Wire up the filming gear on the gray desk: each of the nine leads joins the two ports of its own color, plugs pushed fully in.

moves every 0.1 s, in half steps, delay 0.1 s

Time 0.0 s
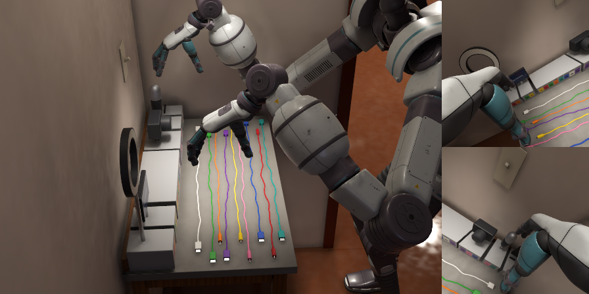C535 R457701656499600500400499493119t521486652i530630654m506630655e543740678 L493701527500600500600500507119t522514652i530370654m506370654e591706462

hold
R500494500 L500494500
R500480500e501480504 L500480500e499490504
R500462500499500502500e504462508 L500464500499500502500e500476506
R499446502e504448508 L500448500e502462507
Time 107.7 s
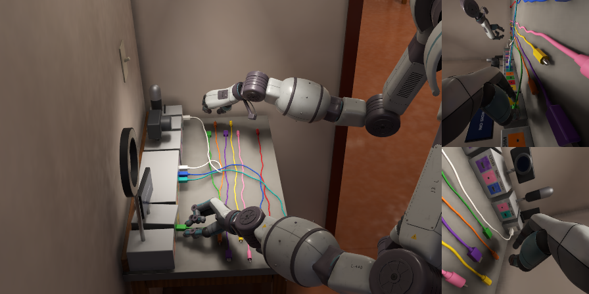C535 R484752672484575564402482496007t521539653i524577655m509554593e630737627 L468763523415552505503514401008t517463653i524423654m509446593e582698413

L513496500e504496493
L519492500e506492489
L519468500e498476480
L515448500e489462474
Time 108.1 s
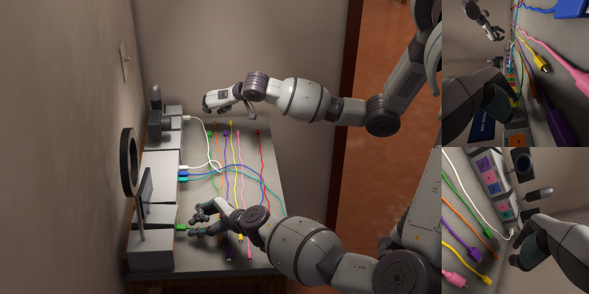C535 R484752672484575564402482496007t521539653i524577655m509554593e630737627 L471761524415552505503514401007t521461654i524422655m509446593e583698411

L508460500e489470482
Le496488492
L500498500
L498498499
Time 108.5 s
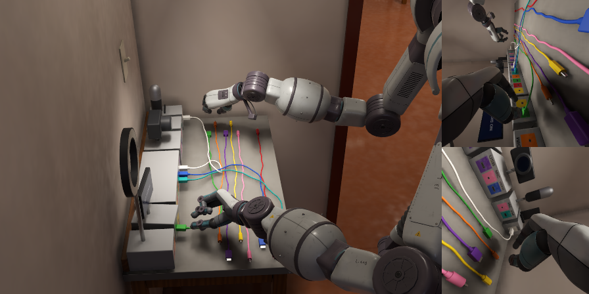C535 R484752672484575564402482496007t521539653i524577655m509554593e630737627 L473755524415552505503514401007t521461654i524422655m509446593e581692408

hold
hold
L504498501500492500500
L510494503501484498500
L519492506502474494500
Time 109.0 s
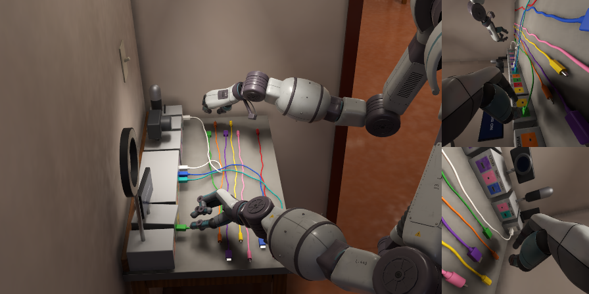C535 R484752672484575564402482496007t521539653i524577655m509554593e630737627 L473754523415552503505514401007t521461654i524422655m509446593e582693408

L523490505502466492500
L526490504502464492500
L524490503502462492500
L518490502502462494500
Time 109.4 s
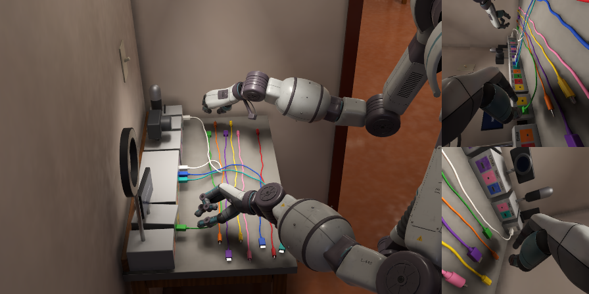C535 R484752672484575564402482496007t521539653i524577655m509554593e630737627 L478753524419556486527515405007t521461654i524422655m509446593e585699411

R501498498 L515494505502462494500e508546542
L511494504504462495500e504546547
L510492503504462495500
L510496503504462493500
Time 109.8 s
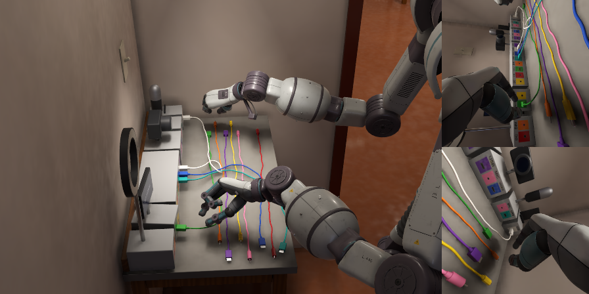C535 R484752672484575564402482496007t521539653i524577655m509554593e630737627 L481751523428560466552516416007t521461654i524422655m509446593e587708419

L506496502504462495500
L504498501506460495500
L504500501506460495500
L504500501505462497500
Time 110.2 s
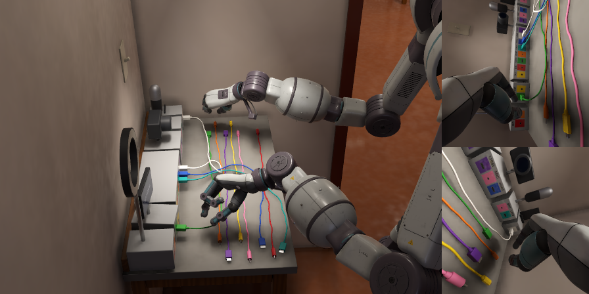C535 R484752672484575564402482496007t521539653i524577655m509554593e630737627 L483751523442565451574516434007t521461654i524422655m509446593e589718431

L506502502505462497500e500534567
R501500498 L506502500505462497500
L506502500505462497500
L508506500507462498500
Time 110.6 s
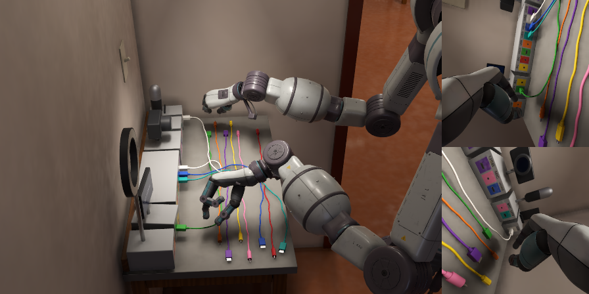C535 R484752672484575564402482496007t521539653i524577655m509554593e630737627 L485751522459569441589517458007t521461654i524422655m509446593e589725445

L508506500507462498500
L510506501506462500500
L511506499506464500500
L509506499504470499500e496512545
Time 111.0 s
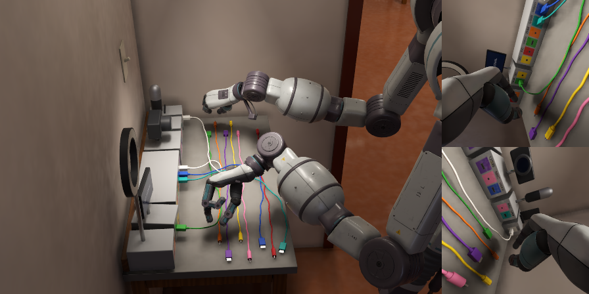C535 R484752672484575564402482496007t521539653i524577655m509554593e630737627 L488753522477573436597517485007t521461654i524422655m509446593e591731459

R500498500 L506504500502478501500
hold
L500500500500496500500
hold
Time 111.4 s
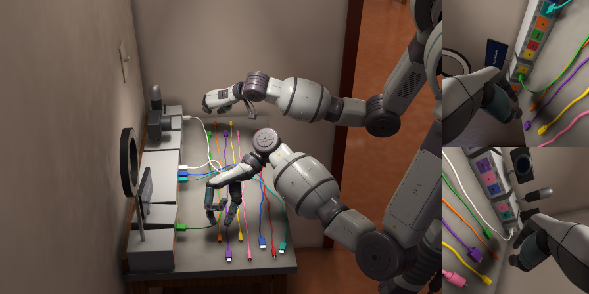C535 R484752672484575564402482496007t521539653i524577655m509554593e630737627 L490754522487575435598517501007t521461654i524422655m509446593e590733466

L500500500500500500500
R500502500502500501500 L500502500
R501514498508500500500 L497512501492500500500
R501528496517502499500 L496524505483498501500
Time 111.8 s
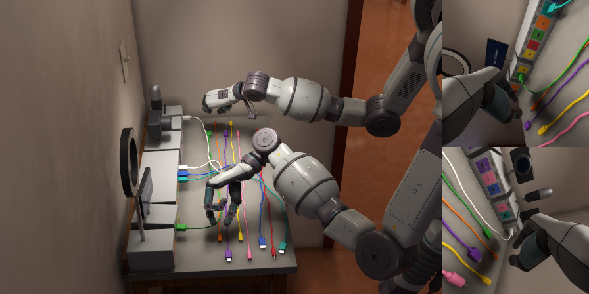C535 R484752672484575564402482496007t521539653i524577655m509554593e630737627 L490754521488575435598517502007t521461654i524422655m509446593e590733466

R501540496527504500500e511506485 L495536509475496500500
R499546496533506502500e513504498 L495542509469494499500i500501500
R501550496531504501500e510500507 L495542509469494499500
R501548496527502502500e507498511 L496540507475496500500e496506539
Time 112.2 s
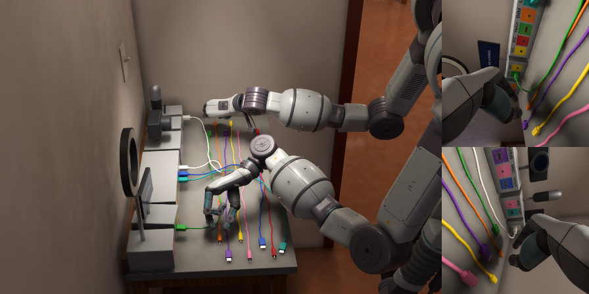C535 R485759672486563577402483496007t521539653i524577655m509554593e632738624 L489760522490563423598517502007t521461654i524422655m509446593e587733472

R501532498518502502500e502498507 L496530505485500502500e513508531
R503526499 L499526502494504500500e520510517
R501514498 L496516501500508500500e513506500
R500512500 L494512498500508500500
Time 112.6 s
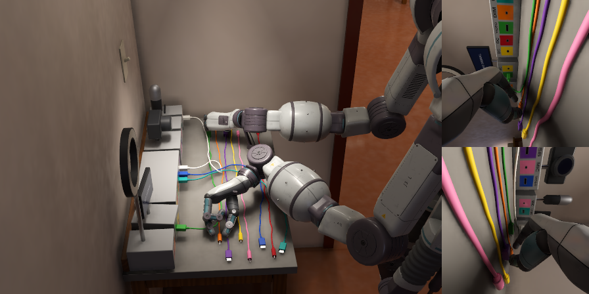C535 R485766671487552585402483495007t521539653i524577655m509554593e632738625 L488766523491552415598518500006t521461654i524423655m509446593e588734478

R500512500 L494512498500508500500
R500514500 L496516499t502499500
Rt503499501 L497514497
R499510502t505498501 Lt506499500
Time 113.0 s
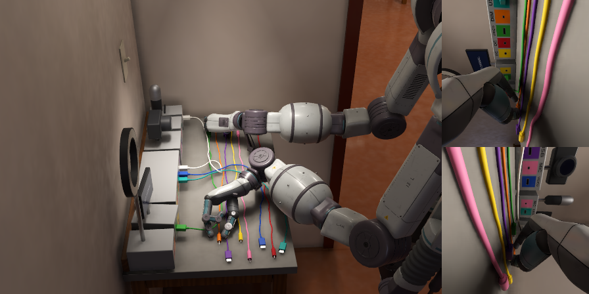C535 R485768671487552585402483495006t518540652i524577655m509554593e632738625 L487768523487552416598518496007t517462653i524423655m509446593e589735477

Rt505499501i500499500 Lt507497500i500502500
Rt505503501i501495500 Lt506494500i500505500
hold
Rt505504501i501494500 Lt506494500i501506500
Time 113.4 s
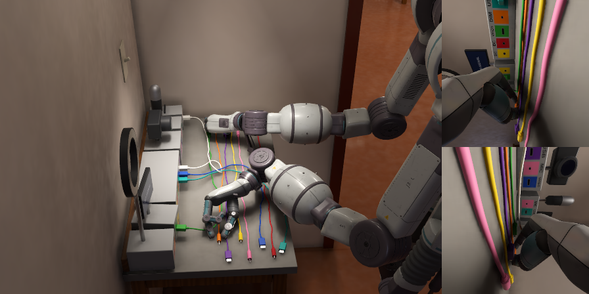C535 R485768671487551585402483495004t517541653i524576655m509554593e632738625 L488769523487552416598517496004t515460653i524425655m509446593e589735477

Rt505506500i501493499 Lt506499500i501507500
Rt505506500i501493500 Lt506499500i501507499
Rt504506500i501492499 Li501509499
Rt504503499i501496498 Li502509498
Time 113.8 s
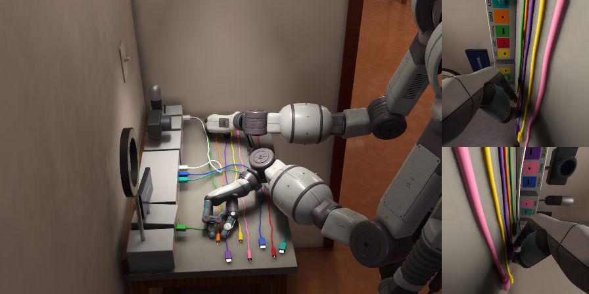C535 R485768671487551585402483495000t517545654i524573656m509554593e632738625 L487769523487552416598518495002t516459653i524428656m509446593e589735477

Rt504506498i501493497m500500498 Li502510498
Rt505509497i502489496m500499496 Lt506495500i501507498
Rt505509497i502488496 Lt506491499i501508498m500500498
Rm500500496 Lt506487497i502512496m500501496
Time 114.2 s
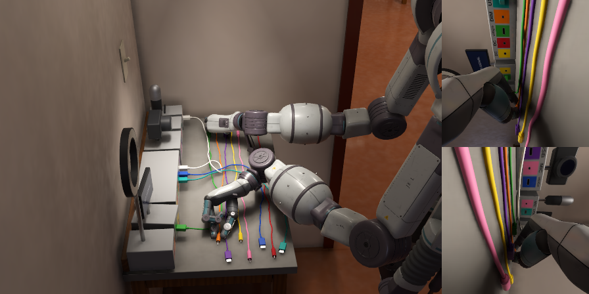C535 R485768671486551585402482495000t518547653i524573655m509554590e632738625 L487769523487552416598518495000t516460653i525434656m509446593e589735477

Rt504508498m500500496 Lt506486497i502513496
Rm500500496 Lm500500496
Rm500500496 Lm500500496
Lm500500496
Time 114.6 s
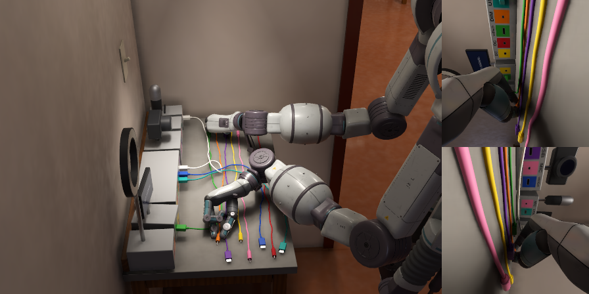C535 R485768671486551585402482495000t518547653i524573655m509554585e632738625 L487769523486552416598518495000t516458653i525434656m509446588e589735477

Rm500500496 Lm500500496
L497508497
L490508497m500500496
Rm500501498 L484506497
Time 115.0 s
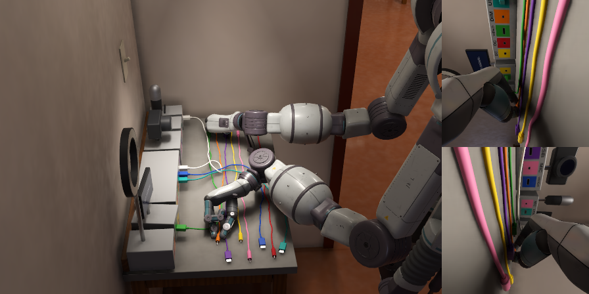C535 R485768671486551585402482495000t518547653i524573655m509554581e632738625 L487769523486552416598518495000t516459653i525434655m509446583e589735477

L484508497t506490498i501507498m500500501
Lt506494499i501503499m500500511
Lt506491498i501507498m500500510
Lt506487497i502511496m500499502
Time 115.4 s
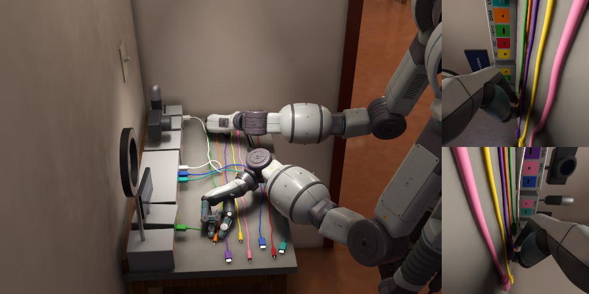C535 R485768671486551585402482495000t518547653i524572655m509555579e632738625 L485768523487552416598518495000t516460654i525435655m509447588e588734478

Lt506484497i502512496m500500496
hold
Lm500500496
Lm500500496
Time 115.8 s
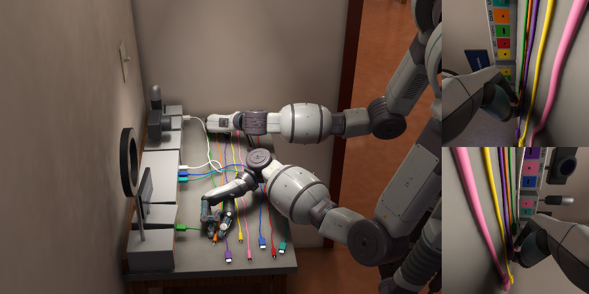C535 R485768671486551585402482495000t518547653i524572655m509555579e632738625 L485768523486552416598518495000t516459654i525435655m509446587e588734478

hold
Lt506485496m500500496
hold
R500500500 L500504500
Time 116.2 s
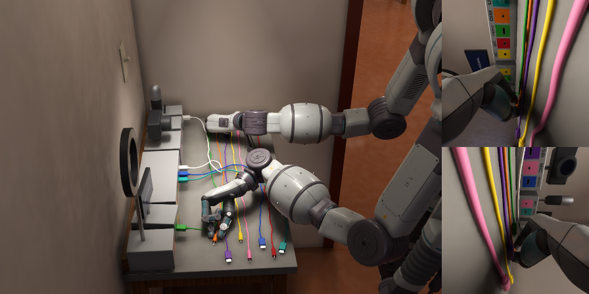C535 R485768671486552585402482495000t518547653i524572655m509555579e632738625 L485768523487552416598518495000t516459654i525435655m509446581e588734478

R501492498 L499496502m500499498
R500480494t502507498i501490497m500501499 L499488504
R499468489498498499500t501505499i501494499m500501500 L498478506t506487497i502512496m500498498
R498466479494494494500t501504499i501495499m500500502 L501474504503504497500t505490498i501509497m500499500
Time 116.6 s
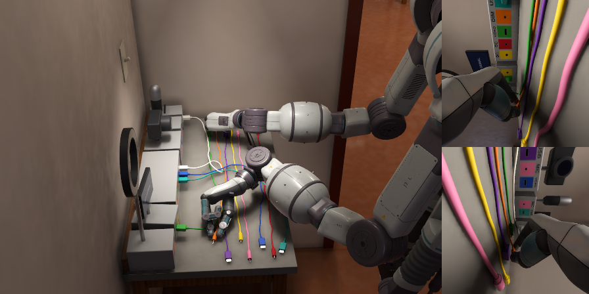C535 R485765670487552584402483495000t519546653i524572655m509555579e632738625 L484766523487552416598518495000t517459654i525435655m509445579e588734478

R499470470490488486500m500499504 L501476503504508493500t505491498i501508498m500500502
R497472463485482481500i501494498 L501478498507512492500m500501504
R495474456482478478500t501506498i501493498 L497482495510516488500
R494474454481476475500t501508498i501493498m500501499 L497484489511520485500m500500502
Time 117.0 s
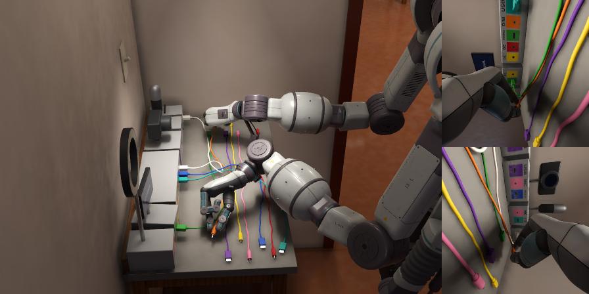C535 R484758663484560578401492486000t518545653i524571655m509555582e632736630 L484761524483556419598513489000t518460654i525435655m509445582e588734475

R492474451481476473500i501492498m500501498 L495482488512522483500t503489497i501508497m500500501
R490474451482478471500t502509497i501491497m500501497 L495484488510522480500t504488497i502509497e497486449
R490474451484478472500t502510497i501490496 L495484488510524480500t504486497m500500498
R490476445486476471500 L496484486510524482500t504485496i501508497m500499497
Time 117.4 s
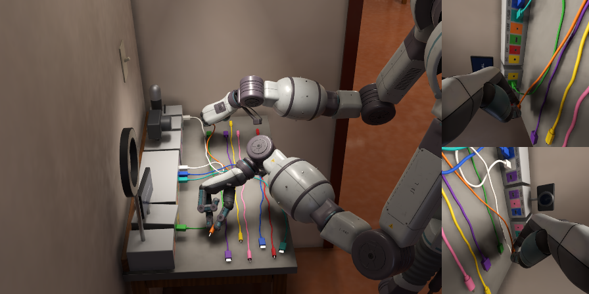C535 R482753652484572568405508469000t518545653i524571655m509556580e626732638 L483757522479564427596502474000t518461654i526437654m509445583e588732465

R492482439486474471500i502491497 L498488487510524482500t504484496i501509497
R492480432488474471500 L498488487507526483500t504483496i501510497m500500498
R490482432492474472500 L498488487505526483500
R492486426493472475500 L498488485505526485500m500500499
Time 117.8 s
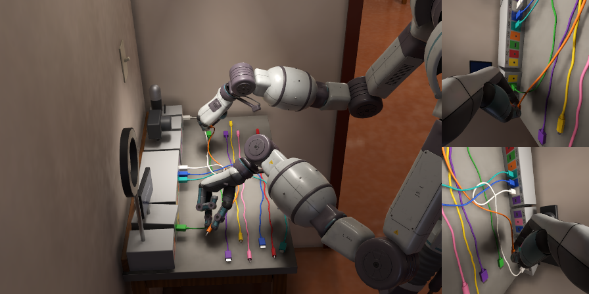C535 R481748639487579559416523451000t518546653i525571655m509556579e616727642 L482754520474571435589492456000t518460654i525436655m509444579e587728455

R494488425496470480500 L498490487504528487500
R500492420498468487500 L498494485501528490500
R505498418498464493500 L498494485500528492500
R507502418499462497500t502508498i501492498m500500499 L500498485501530496500
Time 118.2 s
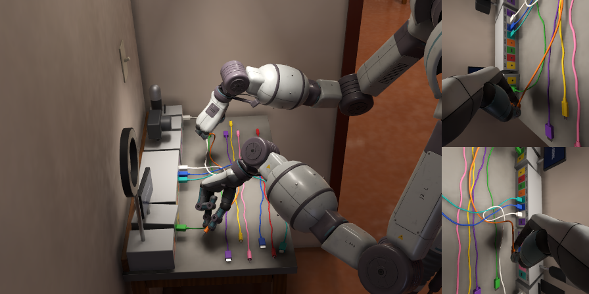C535 R480746622484582555433532433000t518546653i525571655m509556579e607724641 L482752517468574441577485438000t518459654i525435655m509444579e586723444

R506502422499464502500t502509497i501491497 L498498485500532500500
R503506430497466510500t502510497i501490497 L498500485501530503500
R501510435495466515500 L497502484501530504500
R502512442494466519500 L497506484501530509500
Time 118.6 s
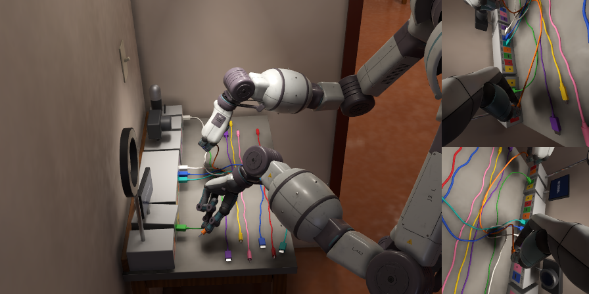C535 R480747606466581548452529417000t518546653i525571655m509556578e607724640 L481752515455574450562485423000t518459654i525435655m509444579e586717432

R501512444493468521500 L494504486503528511500
R498514445491468522500 L494506486504528514500
R496512446488470524500e530512503 L495506484505528516500
R492514451486472523500 L493508483505528516500
